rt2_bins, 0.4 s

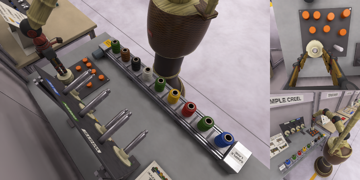R 805 13 107, -1 0 -100, -30 95 0, 58. Base. Camera 617 723 820, -19 -47 -86, -91 41 -2

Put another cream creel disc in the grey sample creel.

0 128 127 111 128 128 128 143 128 128 128
